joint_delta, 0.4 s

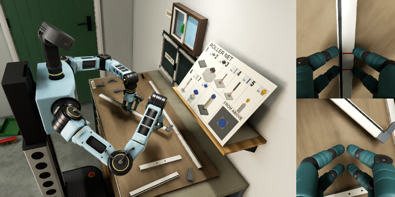R joints 53 49 -38 108 -98 101 -118, 475 -195 142, 8 30 -95, 97 -26 0, 2, tips 19 -9 131, 19 10 131, -19 9 131, -19 -10 131. L joints 77 26 -80 104 -101 97 -68, 422 40 78, 0 0 -100, -82 -57 0, 19, tips 19 18 129, 19 -17 129, -19 -17 130, -19 18 130. Torso joints 657. Base. Camera 119 -957 937, 31 74 -60, 94 -35 6

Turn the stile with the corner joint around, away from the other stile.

R500500500500500500500501t500500500i500500500m500500500r500500500 L489528471716508507385485t500488496i500519492m500520492r500480492 B500500500
